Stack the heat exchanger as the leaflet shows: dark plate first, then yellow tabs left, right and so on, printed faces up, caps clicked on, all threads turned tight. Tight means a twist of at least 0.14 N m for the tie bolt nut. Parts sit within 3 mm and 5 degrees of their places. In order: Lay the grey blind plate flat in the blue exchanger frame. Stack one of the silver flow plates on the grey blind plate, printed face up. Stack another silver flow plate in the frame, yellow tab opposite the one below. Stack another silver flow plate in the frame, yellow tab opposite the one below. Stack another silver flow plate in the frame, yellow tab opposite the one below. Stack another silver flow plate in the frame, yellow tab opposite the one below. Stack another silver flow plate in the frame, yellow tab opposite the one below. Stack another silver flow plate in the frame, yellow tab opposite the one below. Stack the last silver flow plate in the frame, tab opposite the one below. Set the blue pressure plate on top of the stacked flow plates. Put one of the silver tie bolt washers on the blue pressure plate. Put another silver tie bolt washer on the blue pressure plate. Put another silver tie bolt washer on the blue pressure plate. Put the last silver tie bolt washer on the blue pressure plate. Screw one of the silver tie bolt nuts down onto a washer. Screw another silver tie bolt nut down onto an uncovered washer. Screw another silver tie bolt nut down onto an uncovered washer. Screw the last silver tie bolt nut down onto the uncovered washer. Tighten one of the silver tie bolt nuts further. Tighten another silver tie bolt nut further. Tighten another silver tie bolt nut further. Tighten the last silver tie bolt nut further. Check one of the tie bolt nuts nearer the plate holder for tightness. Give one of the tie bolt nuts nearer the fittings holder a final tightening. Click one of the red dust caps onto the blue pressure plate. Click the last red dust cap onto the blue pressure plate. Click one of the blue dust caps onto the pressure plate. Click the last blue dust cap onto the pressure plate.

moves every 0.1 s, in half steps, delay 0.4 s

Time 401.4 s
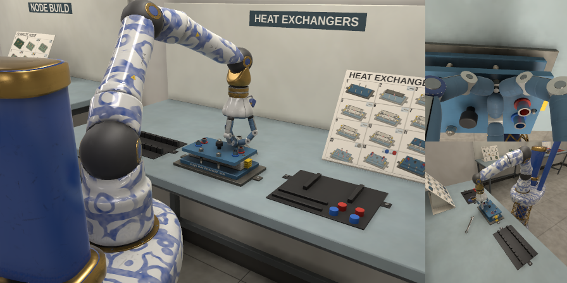C520 R516607524497600493547495412007t500489633i509507632m489505632e458515481

R470494522504420506500
R464496525503412508500
R466500525505412509500
R470506522506416507500
R473510519505426504500
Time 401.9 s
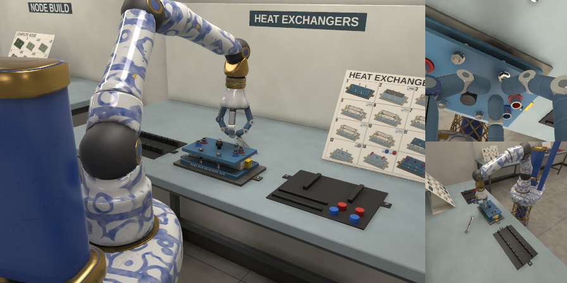C520 R513601526497600494580499441014t500485633i513508632m487507632e459511478

R481514514503440503500
R491520507503452503500
R497526501503464503500
R500524500503476503500
R500520500502486501500
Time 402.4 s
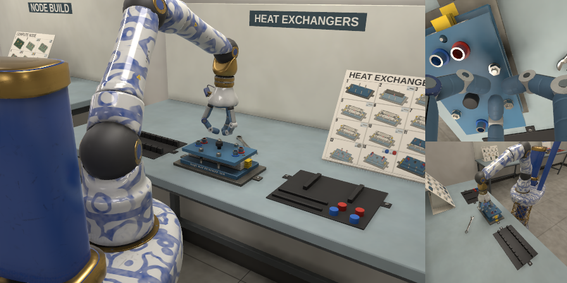C520 R504602532496600495599505514014t500485633i513508632m487507632e461510476

R500512500500494500500
hold
hold
hold
Rt500505500i496497500m504498500
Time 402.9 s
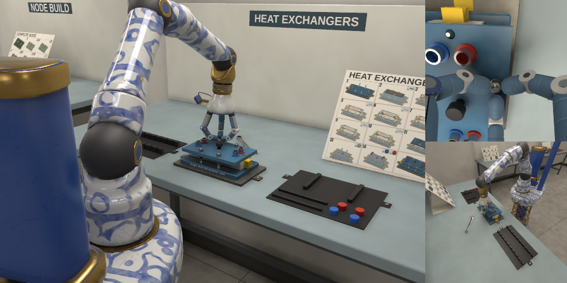C520 R503607533495600496590507543014t500485633i513508632m487507632e463511477

hold
Rt500505500m504498500
Rt500499499m500500499
Rt500504497i496497497m505497496
hold
Ri496498497
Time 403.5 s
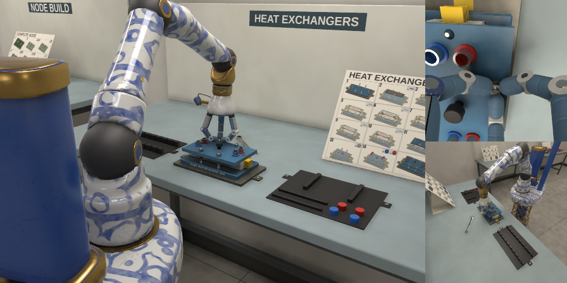C520 R503608533495600495590507544009t500487633i510506632m489506633e463511477

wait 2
R501502498500504500500
R500502500500508500500
R500500500500508500500
R500502500500508500500
R500502500498510499500i495498497m505496497
R500502500498510499500t500505498i494497496
R500502500500510500500t500505497i493497495m506495496
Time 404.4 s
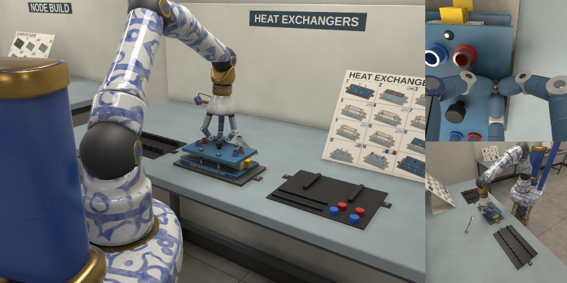C520 R503608533495600496591507541008t500488633i510506632m490506632e463511477

R500502500500510500500
R500502500500510500500t500506496i492496494m507494495
R500502500498512499500t500507496i491496493m508494494
R500502500498520499500
R500502500498528499500t500508495i489495492m509493493
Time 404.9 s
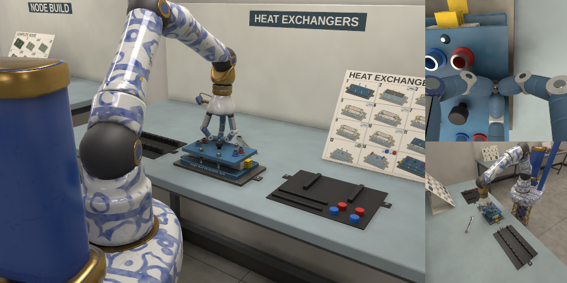C520 R503608533495600495594507534008t500488633i510505632m490506632e463511477

R500502500499532497500m510492492e486504507
R500502500499532497500t500509494i487494491
R500502500498526499500i486494490m511490491
R500502500498516499500t500510493i485494489m511489490
R500502500500512500500t500511492i484494488m512489489
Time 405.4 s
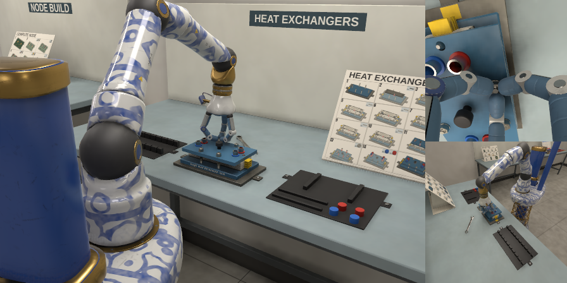C520 R503608533494600495598506519008t500488633i511505632m490507632e462512478

R500502500500512500500
R500502500498514499500t500512491i482494486m513488487
R500502500498512499500
R500502500500512500500t500513491i480494485m514486486
R500502500500512500500
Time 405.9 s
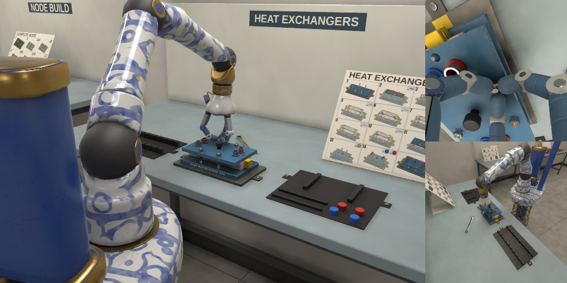C520 R503608533495600495600505499009t500488633i512504633m490508633e460512479

R500502500498512499500t500514490i479494484m515485485
R500504500498512499500t500515489i478494482m515484484
R500504500500512500500
R500504500500514500500
R500504500498514499500
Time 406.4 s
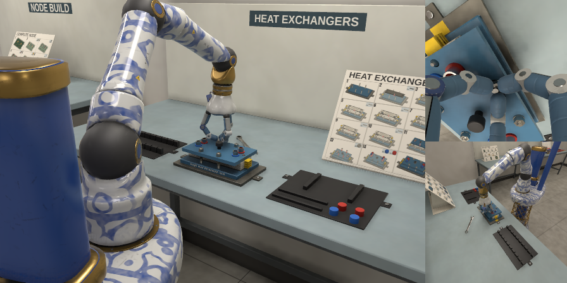C520 R503608533494600496599505489009t500488633i512504633m490508633e459513479

R500504500498512499500
R500504500500512500500i477495482m515483483
R500504500500512500500
R500504500498512499500
R500504500498514499500
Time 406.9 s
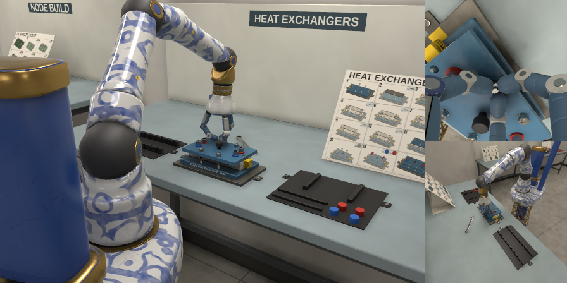C520 R503608533494600495598505479009t500488633i512504633m490508633e459513479

R500504500498522499500
R500504500498530499500i477496482m514482483
R500504500498532499500
R500504500499534497500
R498504499499534497500
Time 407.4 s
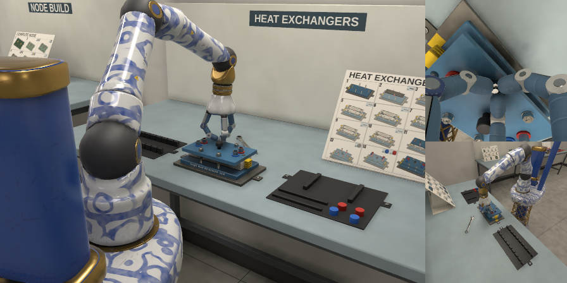C520 R503608533494600495595504469009t500488633i512504633m490508633e458513480

R498504499498534499500
R500504500498534499500
R500504500496532499500
R500504500496532499500
R500504500498534499500t500513490i479494483m517486484
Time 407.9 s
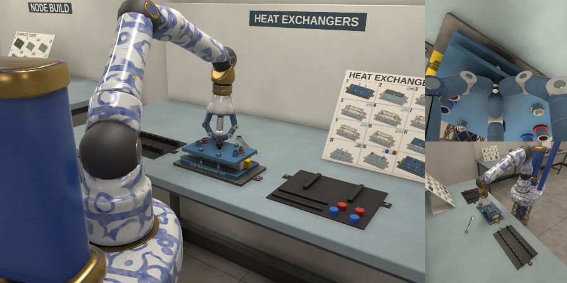C520 R503608533495600496582502443008t500488633i510506632m489505633e456514480

R500500500500494500500
hold
hold
hold
hold
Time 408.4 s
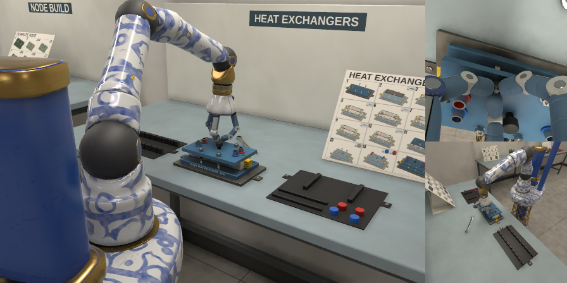C520 R503608533494600496562500421008t500489633i510506632m489505633e455515482

R500498500t500510493i485494488m514490488
R500496500t500504498i494498497m505496497
R500488500502494501500t500499500i501500500m499500500
R499480497503482499500t500498500i501501500m499501500
R498474493503470497500t500497500i503501500m498502500
R500476485503458497500t500496500i504501500m498503500
R500482468505446498500
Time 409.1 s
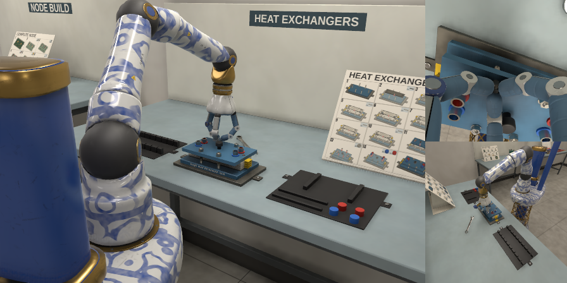C520 R503607533494600495569500428008t500489633i509507633m488504634e455515481

R499490448505434498500
R499494433506422496500i502500500m500501499
R498494424504414495500
R498498424503414493500
R498504428503418493500
